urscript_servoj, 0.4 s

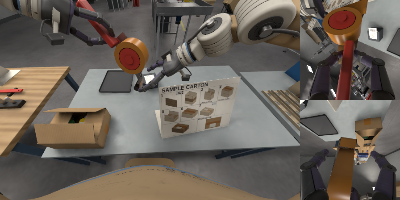R joints 108 29 -88 111 -46 8 15, 402 10 336, 17 73 -67, -97 23 0, 104, tips 0 -61 146, 0 60 147. L joints 132 51 -102 109 -42 23 83, 461 132 457, 41 -70 -58, 16 68 -71, 15, tips 0 14 145, 0 -17 147. Torso joints 489. Base. Head 0 52. Camera 100 -5 590, 61 0 -79, 0 -100 0
servoj([1.8766, 0.5111, -1.5313, 1.9383, -0.8052, 0.1317, 0.2692]) # right
rq_move(45) # right
set_thumb([0.000, -0.061, 0.146]) # right
set_index([0.000, 0.060, 0.147]) # right
servoj([2.3083, 0.8932, -1.7726, 1.9003, -0.7272, 0.3963, 1.4404]) # left
rq_move(225) # left
set_thumb([0.000, 0.014, 0.145]) # left
set_index([0.000, -0.017, 0.147]) # left
set_torso([0.489])
set_base([0.000, 0.000, 0.0000])
set_head([-0.0016, 0.9079])

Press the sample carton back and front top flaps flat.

servoj([1.8775, 0.5110, -1.5305, 1.9417, -0.8058, 0.1296, 0.2718]) # right
rq_move(44) # right
servoj([2.3055, 0.8978, -1.7706, 1.9002, -0.7229, 0.3981, 1.4428]) # left
rq_move(255) # left
set_thumb([0.000, -0.013, 0.129]) # left
set_index([0.000, 0.027, 0.117]) # left
set_base([-0.033, 0.063, 0.0812])
set_head([-0.0041, 0.9091])
